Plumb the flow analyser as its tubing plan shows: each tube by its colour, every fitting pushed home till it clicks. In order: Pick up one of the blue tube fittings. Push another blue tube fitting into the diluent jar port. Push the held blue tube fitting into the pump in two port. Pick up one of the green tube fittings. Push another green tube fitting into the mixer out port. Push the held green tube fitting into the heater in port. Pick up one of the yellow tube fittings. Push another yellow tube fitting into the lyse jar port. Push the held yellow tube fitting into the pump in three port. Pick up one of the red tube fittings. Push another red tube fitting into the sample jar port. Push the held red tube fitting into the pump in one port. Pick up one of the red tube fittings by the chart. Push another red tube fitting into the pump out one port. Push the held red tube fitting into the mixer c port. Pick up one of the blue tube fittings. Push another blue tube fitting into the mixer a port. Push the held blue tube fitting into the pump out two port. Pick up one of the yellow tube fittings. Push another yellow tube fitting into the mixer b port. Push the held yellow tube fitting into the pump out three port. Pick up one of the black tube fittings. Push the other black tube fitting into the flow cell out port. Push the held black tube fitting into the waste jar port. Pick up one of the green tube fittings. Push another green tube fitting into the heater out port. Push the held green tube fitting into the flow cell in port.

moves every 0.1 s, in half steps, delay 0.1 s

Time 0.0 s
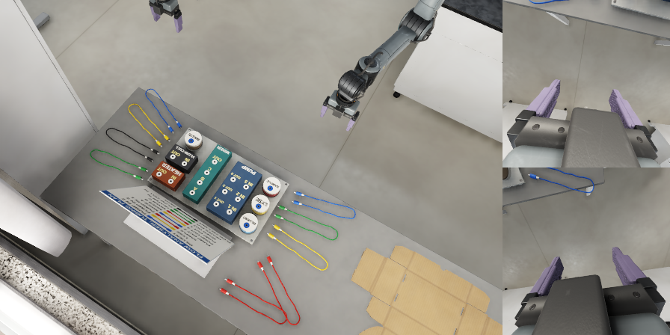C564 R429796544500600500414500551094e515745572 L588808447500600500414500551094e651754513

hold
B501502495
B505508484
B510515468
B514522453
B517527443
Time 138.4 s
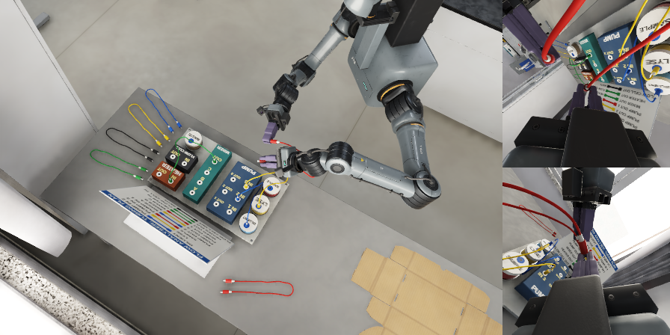C564 R524810425466501406456411515004e572863542 L523811405431565530526562426011e643784371

R488526510486492460500e501506514 L528522487545446472500
R488528510486492460500e500508512 L526522487545444472500
R487528515488492460500e512510504 L520522489545442474500
R490528512488492460500 L516526491545442474500
R492530508488492460500 L514530493543442476500
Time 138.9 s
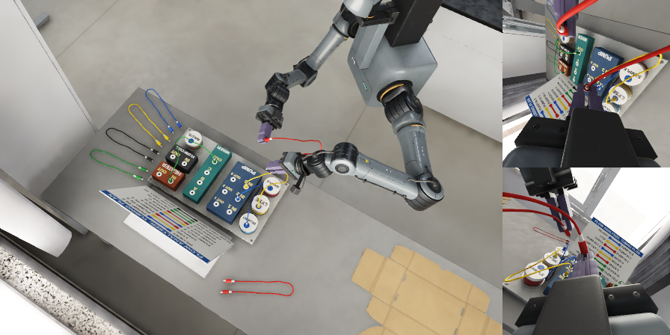C564 R521817429473501404425437521004e575865544 L529817402434571523570570484011e646786371

R490530508490494460500e500506512 L512534496543440476500
R490528510490494460500e491502518 L508534496543440478500
R488528512491492462500e500504508 L504536498541440480500
R490526510491492462500 L504536496541438480500
R494524508493494466500 L506536496541438480500
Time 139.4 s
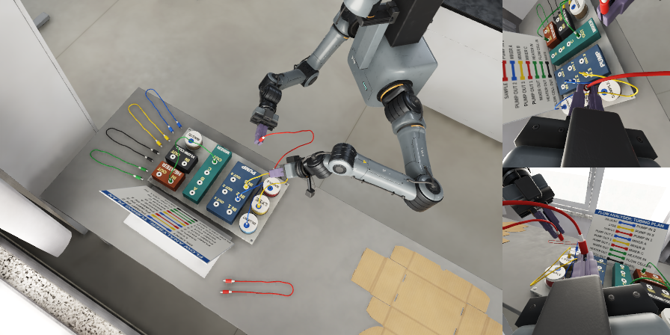C564 R518825432480500402406471519004e576866545 L532827401438576517571547552011e645787370

R494522506495494470500 L506536496539438482500
R494518506495496476500 L504538496537438485500e494500500
R494514506497496482500 L504542498537440485500e492502500
R496512504497496484500 L504544498532448489500e494504500
R498508502498498488500 L502546498522460491500
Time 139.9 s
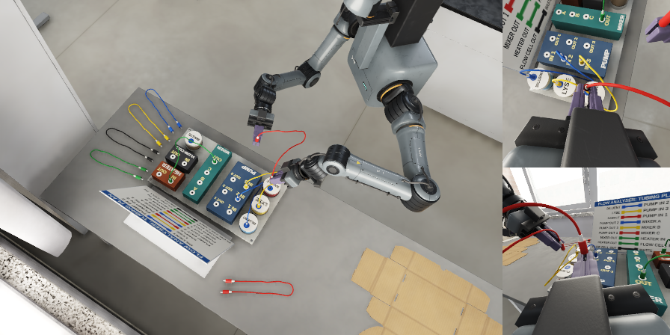C564 R516830433484500401401496516004e577867545 L533838400442581511531510594011e643788370

R500504502500500494500 L502536500514476495500
L502528500508488498500
L502514500
hold
hold
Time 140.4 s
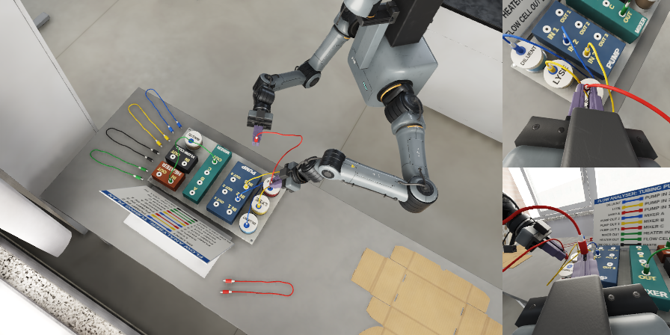C564 R516831434485500401401500515004e577867545 L534846400443582509515500599011e643790370

hold
L500512498
L500524498500498500500
L498526500
L500524500
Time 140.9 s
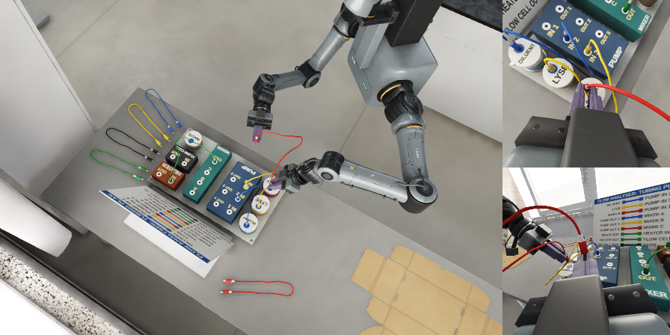C564 R516831434485500401401500515004e577867545 L533850400443582508515500599011e643791370

L500520498
L500516500
L502516500
L504516500
L506520500
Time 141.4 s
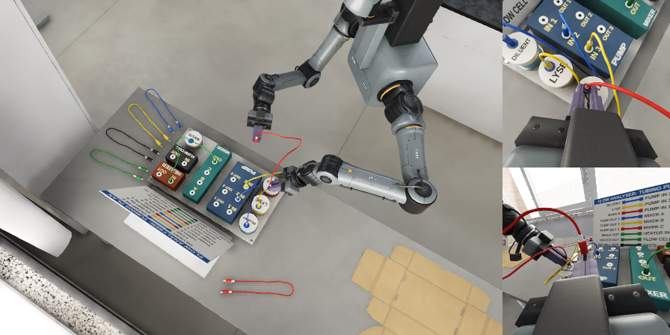C564 R516831434485500401401500515004e577867545 L533853400442581509515500599012e643792370

L508524500
L510528500
L510530500
L510524500
hold
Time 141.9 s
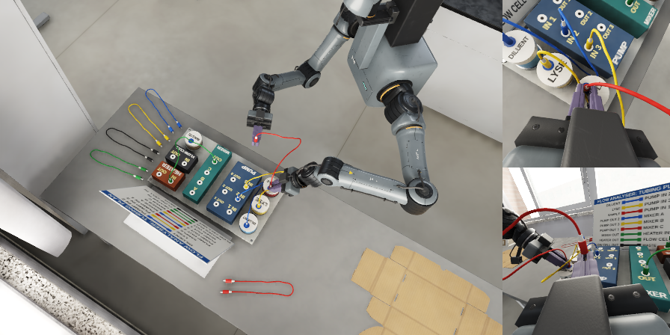C564 R516831434485500401401500515004e578867545 L534855400441580509515500599012e645793370

hold
hold
L504512498500500496500
L500502498500500498512
R502500500 L500500498
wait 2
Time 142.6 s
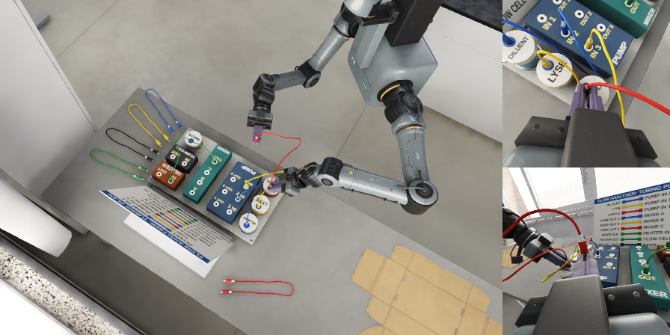C564 R516831434485500401401500515004e577867545 L533855400441580509515500599012e645793370

hold
hold
L500498500500500502500
L504490500
L510482500
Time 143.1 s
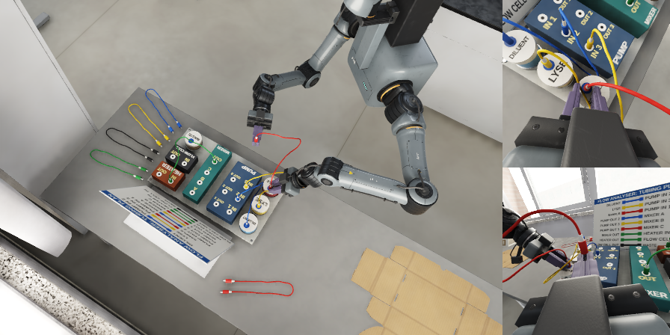C564 R516831434485500401401500515004e577867545 L534855399441580509515500599024e645793370

L518464499
R500500498 L522450499
R500500492 L516436503500500498500
R497500484e488494502 L504424510
R495500474e478490505 L489414518500500498500e470462503
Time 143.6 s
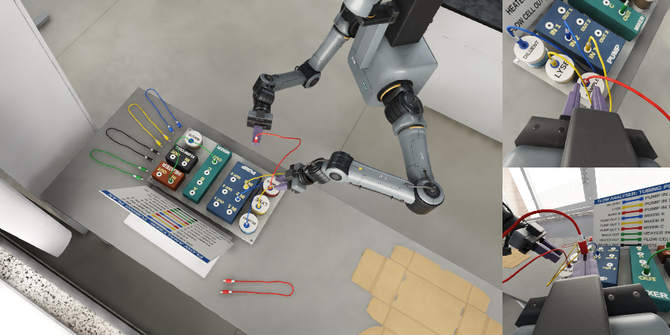C564 R517831432485500401401500515004e576866545 L538841400441580509515500599024e648791370

R493500466 L477408525500500496500
R492498460 L471408531
R492500456e481480485 L469416535
R494500458e476480493 L466432543500500498500
R495502466e482482489 L462450548
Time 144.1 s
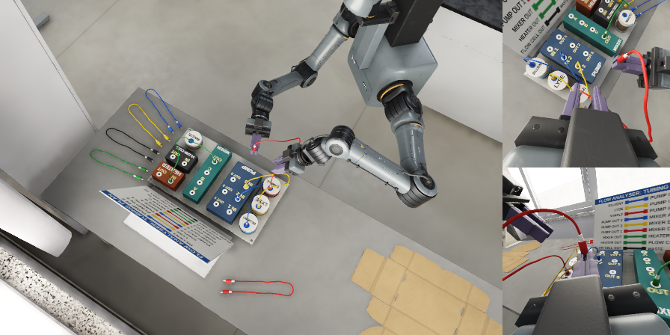C564 R515831422485500401401500515004e571861541 L531817408442581509515500599024e634778373

R495500474 L460476544
R497500482 L465500531
R500502490 L475514517
L484516509500500500500
L492512502
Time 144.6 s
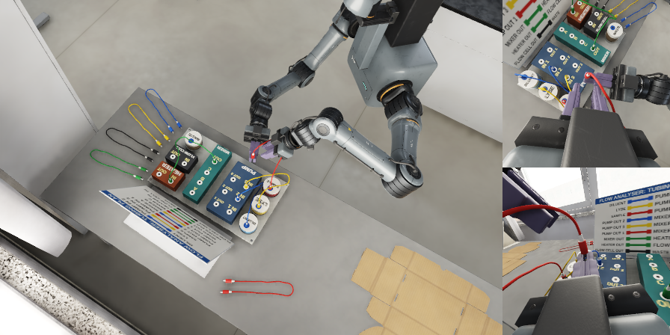C564 R514831416485500401401500515004e569859539 L522814417443582509515500599024e624774377

L498504500
hold
hold
hold
hold
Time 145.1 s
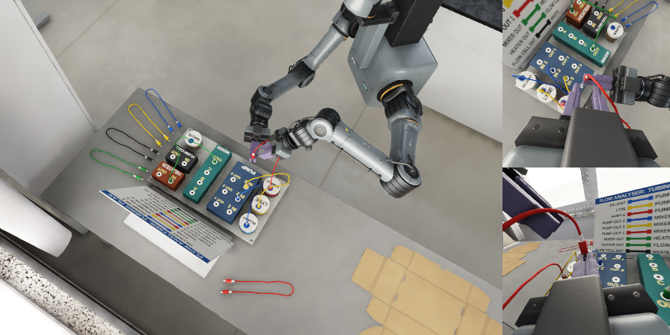C564 R514831416485500401401500515004e569859539 L522815417443582509515500599024e624774377

hold
hold
hold
hold
hold
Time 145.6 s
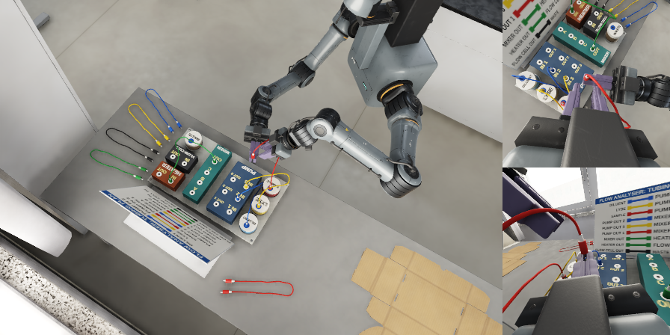C564 R514831416485500401401500515004e569859539 L522815417443582509515500599024e624774377

hold
L494508500
L488516500
L482524503
L478530505
L480530503e486502505
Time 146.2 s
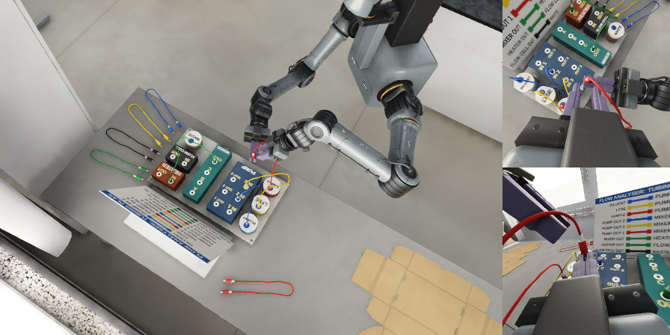C564 R514831416485500401401500515004e569859539 L519819417443582509515500599024e621775377

L484524503
L488516502
L492510500
L496504500
L500502500
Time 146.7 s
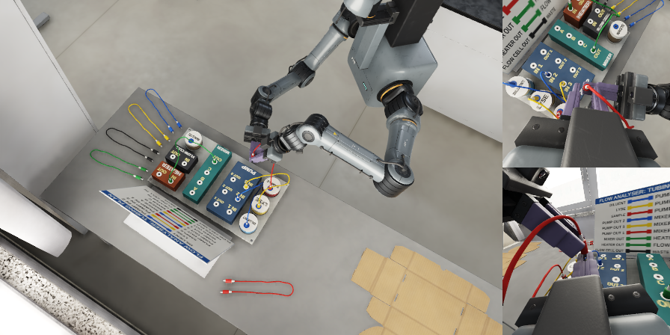C564 R514831416485500401401500515004e569859539 L515824418443582509515500599024e619776378

hold
L500500500500500500476
hold
hold
hold
hold
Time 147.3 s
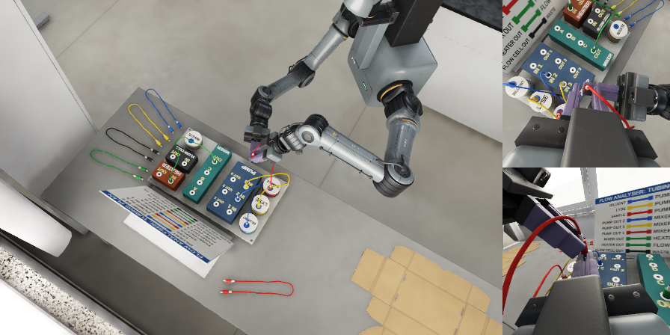C564 R514831416485500401401500515004e569859539 L515824418443582509515500599013e619776378

hold
hold
hold
hold
hold
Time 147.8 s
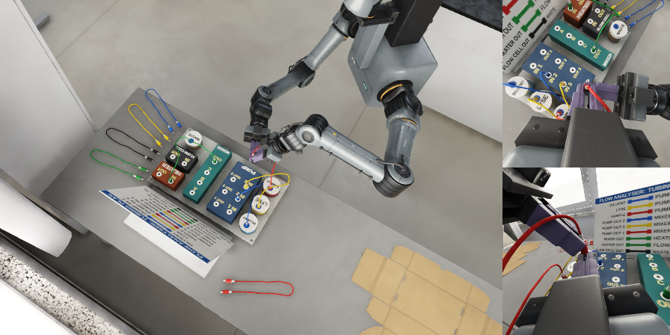C564 R514831416485500401401500515004e569859539 L515824418443582509515500599012e619776378

hold
R500500500500500500516
hold
hold
hold
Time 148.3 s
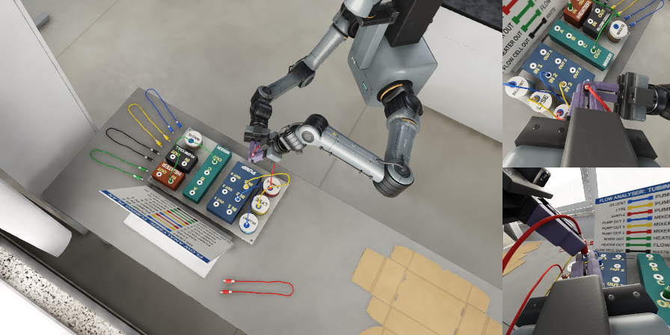C564 R514831416485500401401500515020e569859539 L515824418443582509515500599012e619776378

R500500502 L500498500
R502500510 L500494498
R503500522 L498488496
R506500540 L491490480
R508500552 L482496461
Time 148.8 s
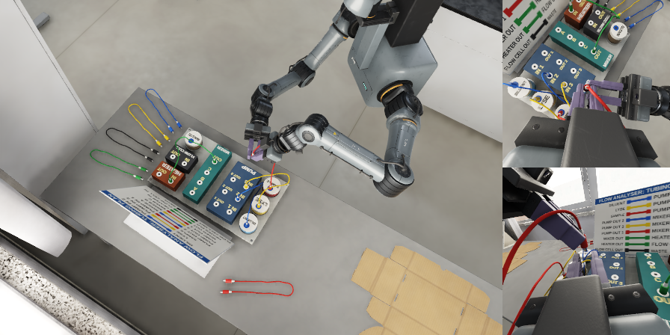C564 R514831421484500401401500516020e570861542 L514822416443582509515500599012e619775378

R508500546 L472508439
R505500530 L461520423
R501500514 L459526416
R500500504 L459526412e484506505
L459530414e480504507
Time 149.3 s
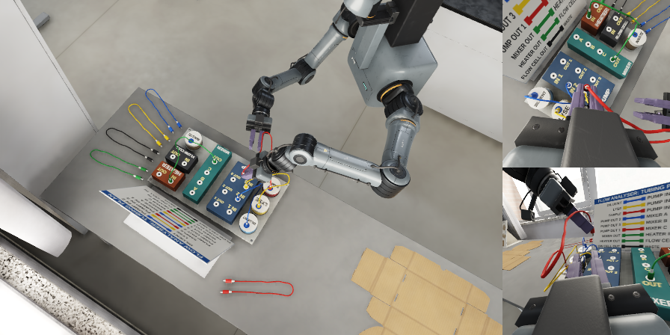C564 R515831429485500401401500515020e572865547 L504828395444582509515500599012e616778378

L461532419
L465542429
L472552441
L480556459
L489556474
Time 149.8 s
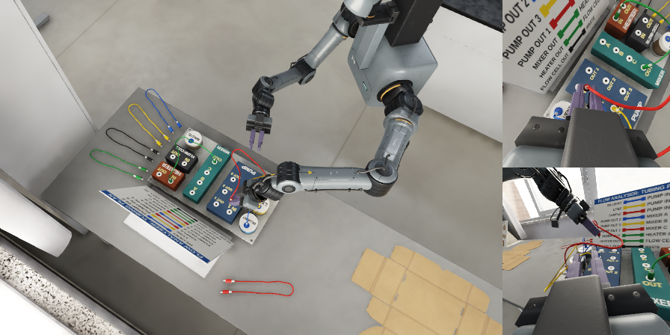C564 R516831429485500401401500515020e572864547 L496840377444582509515500599012e609783380

L496544488
L498528498
L500514500
hold
hold
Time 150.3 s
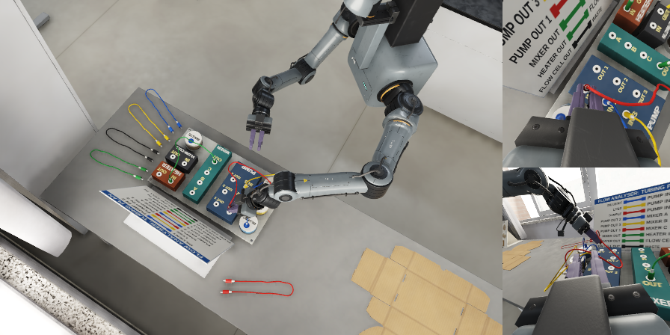C564 R516831429485500401401500515020e572864547 L495847375443582508515500599012e608786380

hold
hold
hold
hold
hold
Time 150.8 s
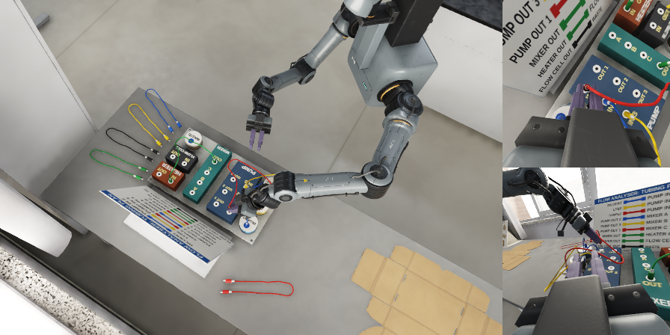C564 R516831429485500401401500515020e572864547 L495847375443582509515500599012e608786380

hold
hold
L498510500
L498522500
L500528500
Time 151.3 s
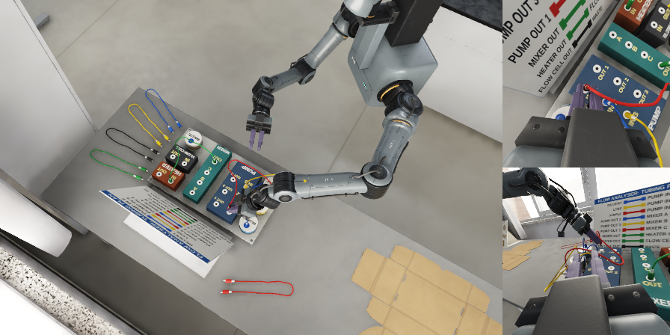C564 R516831429485500401401500515020e572864547 L495850375443582509515500599012e608787380

L500526500
L500520500
L500516500
L502514500
L504516500e500500500
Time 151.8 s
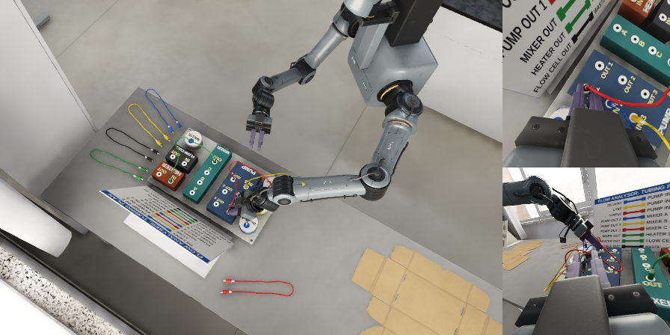C564 R516831429485500401401500515020e572864547 L495855375443582508515500599011e608790380

L506520498
L508524498
L510528498
L510532496500500496500
hold
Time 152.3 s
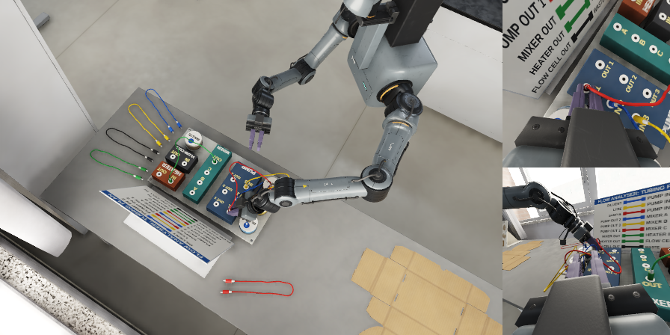C564 R515831429485500401401500515020e572864547 L495857375441580510516500599011e610790379

L510524498
hold
hold
L504512498500500496500
L500502500500500500513
L500500500
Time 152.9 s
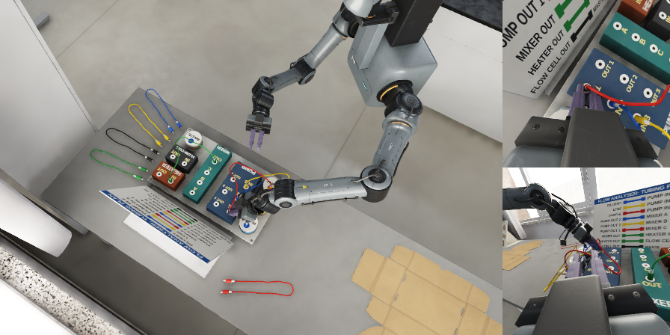C564 R515831429485500401401500515020e572864547 L495857375441580510516499599011e610791379

hold
hold
hold
hold
L500498500
R504500498500500504500 L504490500
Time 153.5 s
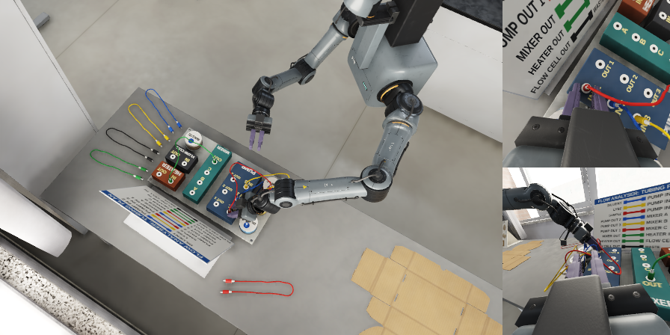C564 R516831429485500401401500515020e572864547 L495857375441580510516500599024e610790379

R510500496500500510500 L510480498500500500497
R516500493503500514500 L518464495
R520500491503500518500 L524444493498500500500
R524500487503500524500 L524420489496498502500
R527500485505500528500 L518400489494496506500e528460495
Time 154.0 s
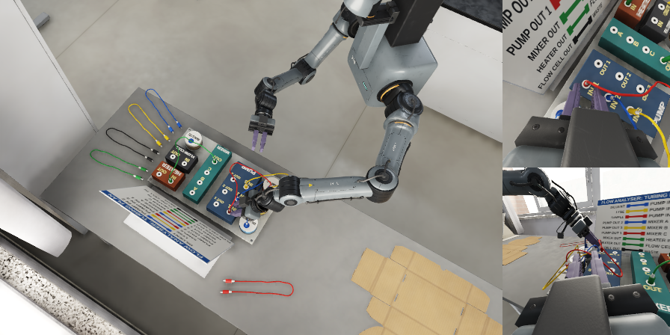C564 R519831427485500401402487515020e572865548 L499846374441580509516501599021e616786377

R531500485505502532500 L511386486488496508500
R535500485505502536500 L505374482480498509500
R539500482505500538500 L501372482468506509500
R539500480506500540500 L499378482458518510500
R539500480508502540500 L499400478450528508500e510456510
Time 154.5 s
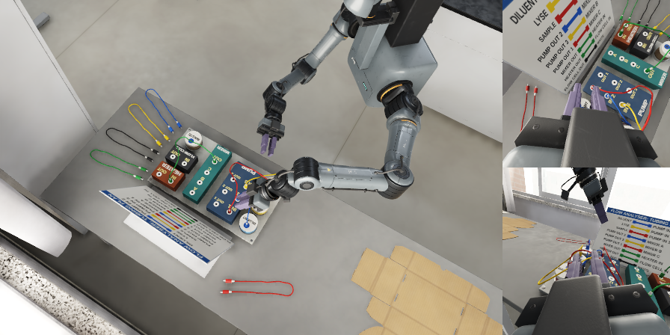C564 R529831422484500401412454514020e573867550 L502813370434574494517522596021e620774378

R541500482508502540500 L501426470442536504500
R541500482506500540500 L504462460436540500500
R539500482505500538500 L506500448436540496500
R539500480508500540500 L508528438434540495500
R537500479508502540500 L509548430434540493500
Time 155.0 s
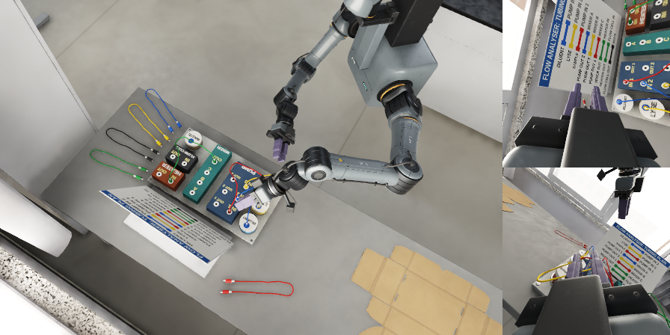C564 R540831417483500401436424511020e572866551 L502801358428566479546568557021e626771377

R533500479505502538500 L509556428436540488500e528520487
R531502477505500538500 L509556430435540486500
R523504471507500538500 L509556430435540486500
R515506467507500538500 L511560430437542482500e514536487
R511508464507502536500 L511560432439544480500e508534490
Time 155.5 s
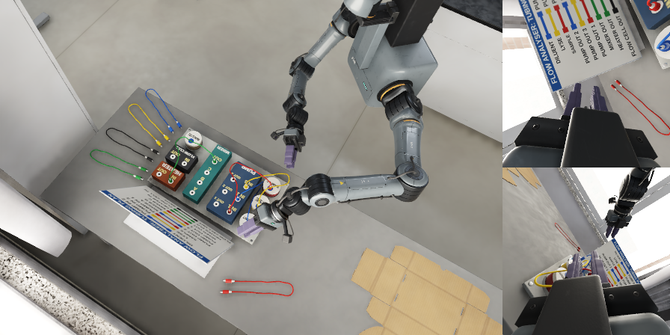C564 R548832410482500402469405505020e569863548 L505817339425559469564576488021e631779374

R506510460505502532500 L510566440441544478500e504530494
R500510458505500528500 L508574452441544476500e496534494
R494512460505500522500 L507580464441544476500e490532494
R493510464503500516500 L503588472443542478500e490532496
R493510470502500510500 L503594476447540478500e486538499
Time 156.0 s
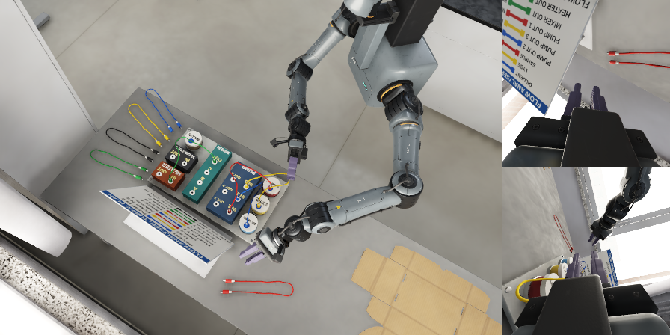C564 R549835399482500402495400501020e566857540 L507837324425557468558536427021e630787372

R497506476502500506500 L505594480457534482500e482532501
R497506482500500504500 L503582482465526487500e484526503
R500502490 L501562486476518491500e488526502
L504542492488510494500e490522500
L502520496496504498500e496512500
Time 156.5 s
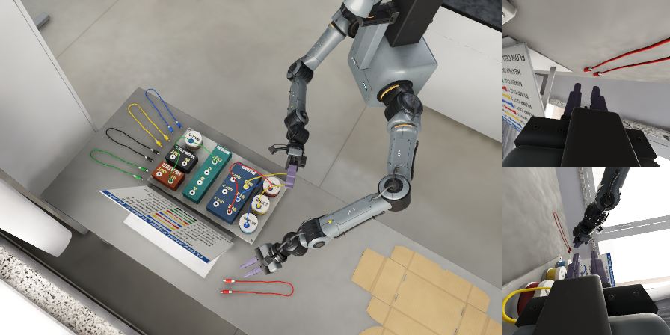C564 R548836394482500402500400500020e566855536 L508859319424557468539501408021e625795373

hold
hold
hold
L490504496500500500505
L478510493
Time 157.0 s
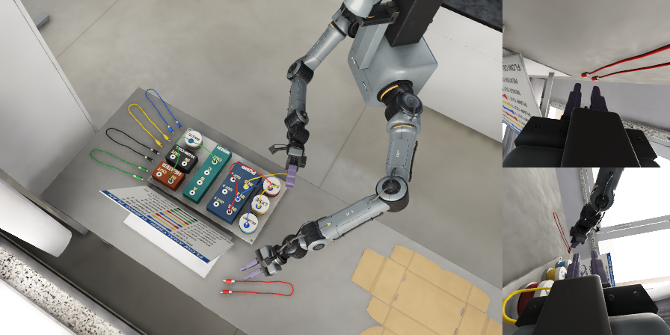C564 R548836394482500402500400500020e567855536 L508860319424557468539500408021e624796373

R498500500 L463514487
L453518480
L455522480
L463524485
L478524491
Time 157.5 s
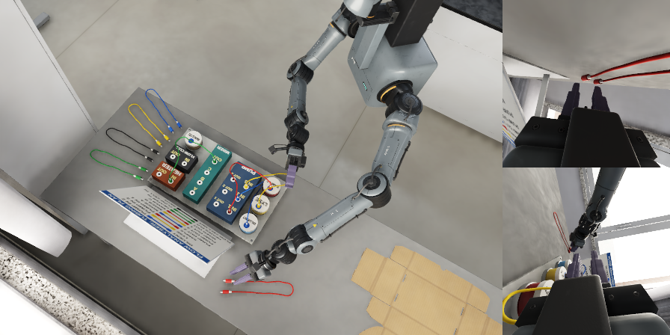C564 R547836394482500402500400500020e566855536 L497865314424557469538500408026e607803380

L490522496500500500500
L496514496
L498506498
L500502500
hold
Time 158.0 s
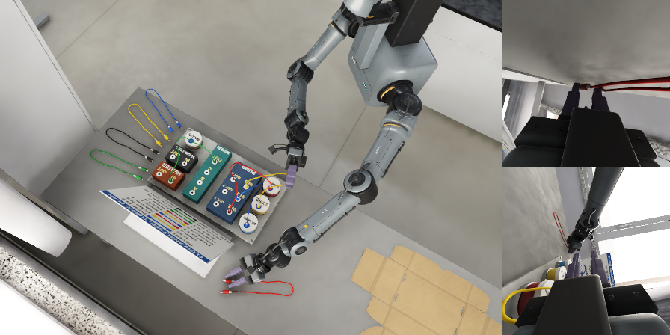C564 R548836394482500402500400500020e566855536 L495869314424557469538500408026e604806382

hold
L500500500500500500474
hold
hold
hold
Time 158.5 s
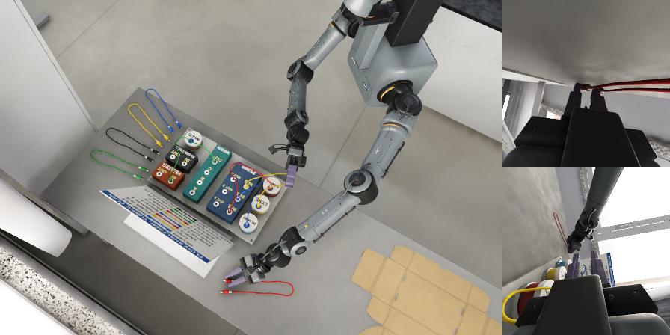C564 R548836394482500402500400500020e566855536 L495869314424557469538500408013e604806382

hold
hold
L500498500
L500486500
L502470502
L510454512500502500500
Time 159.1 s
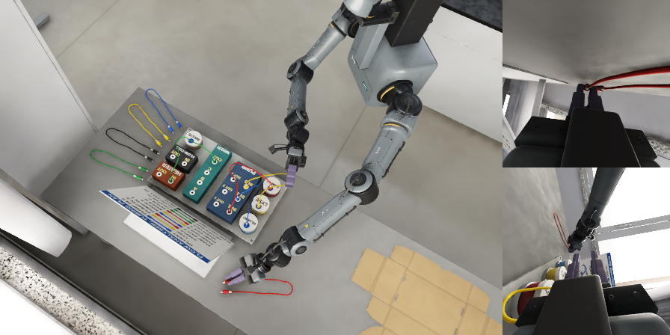C564 R548836394482500402500400500020e566855536 L495866314424557469538500408012e605804381

L523448523500504498500
L538454543500508498500
L550464562500512498500
L559472572502516498500
L559476576502518498500
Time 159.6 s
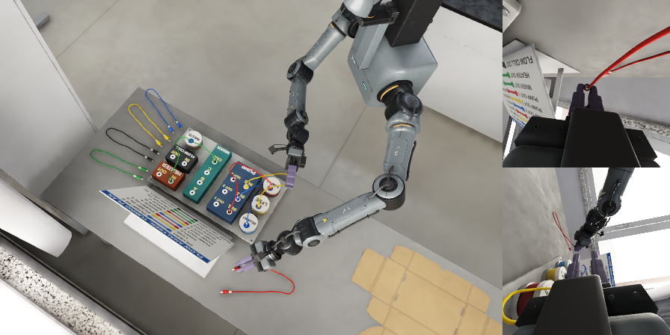C564 R548836394482500402500400500020e566855536 L506854327423558475530499405012e628793372

L559476576502518498500
L559474574502520500500
L559476574502520500500
L561476576500520498500
L561474576500520498500
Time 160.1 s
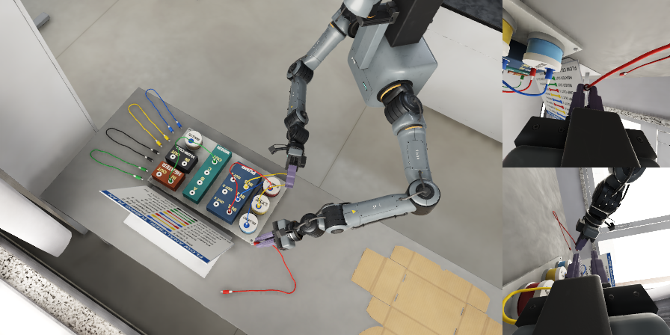C564 R548836394482500402500400500020e566855536 L523847348420559489513499401012e652795370

L559476574502520500500
L559476574502520500500
L561474574500520500500
L561474574502518500500e561534518
L561476574502518500500e555538518
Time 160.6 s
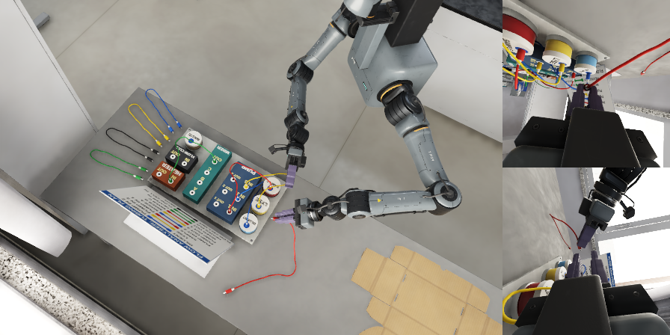C564 R548836394482500402500400500020e566855536 L540840369419559503496500400012e671803373

L557476572502520502500e547534518
L553480566500518502500e541528518
L540484548500512500500
L525490531502508500500
L513496514
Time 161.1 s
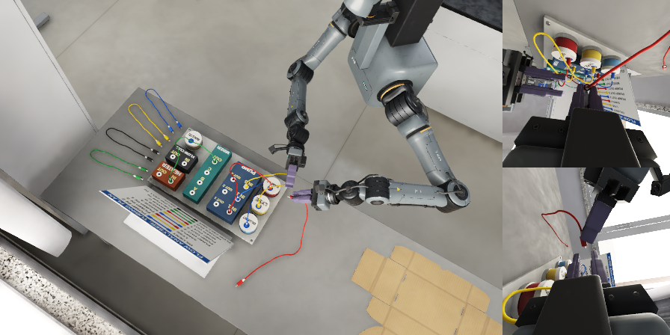C564 R548836394482500402500400500020e566855536 L552835384419557514482500402012e681810378

L504498504500502500500
L500500500
hold
hold
hold
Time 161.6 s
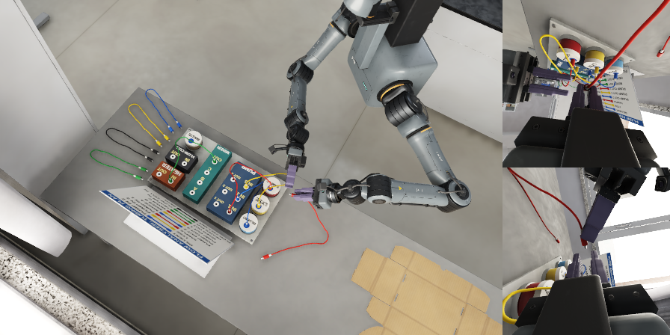C564 R548836394482500402500400500020e567855536 L553834385420557515481500402012e682810378

hold
hold
R498500492
R495500484
R493498474
